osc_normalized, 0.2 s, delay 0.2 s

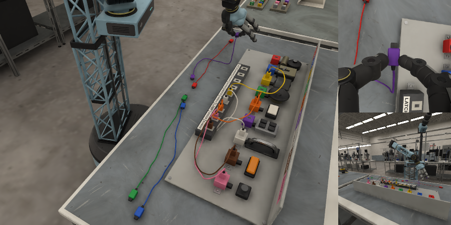R 648 83 160, 28 42 -86, 94 -28 17, 14, tips 0 -22 175, 30 95 176, 0 16 178, -30 94 177. Base. Camera 528 -1200 773, -13 71 -69, 98 18 0

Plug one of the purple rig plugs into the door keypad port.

[0.009, -0.262, -0.152, 0.005, -0.007, 0.001, 1.00, 0.000, 0.000, 0.000, 0.000, 0.000, 0.000, 0.000, 0.000, 0.000, 0.000, 0.000, 0.000, 0.000, 0.000, 0.000]
